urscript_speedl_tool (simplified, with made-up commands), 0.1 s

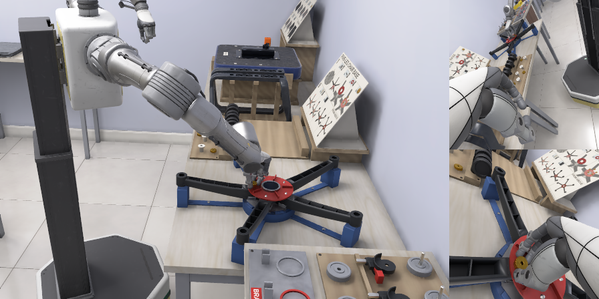R 119 747 1223, 0 100 0, 56 0 83, 18, tips 16 34 134, 26 68 135, 6 67 135, -12 47 60. L -360 528 2119, 0 100 0, -54 0 84, 4, tips 17 -36 122, 19 -66 124, 7 -47 80, -11 -43 71. Base. Camera 1620, 2 46 89, 100 -4 0

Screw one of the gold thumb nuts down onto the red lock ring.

right: speedl(in_tool([0.005, -0.002, -0.015, 0.00, 0.02, -0.08]), a=5)
right: rq_move(208)
right: set_thumb([0.000, 0.000, 0.000])
right: set_index([0.000, 0.000, 0.000])
right: set_middle([0.000, 0.000, 0.000])
right: set_ring([0.000, 0.000, 0.000])
left: speedl(in_tool([0.000, 0.000, 0.000, 0.00, 0.00, 0.00]), a=5)
left: rq_move(246)
left: set_thumb([0.000, 0.000, 0.000])
left: set_index([0.000, 0.000, 0.000])
left: set_middle([0.000, 0.000, 0.000])
left: set_ring([0.000, 0.000, 0.000])
set_base([0.000, 0.000, 0.00])
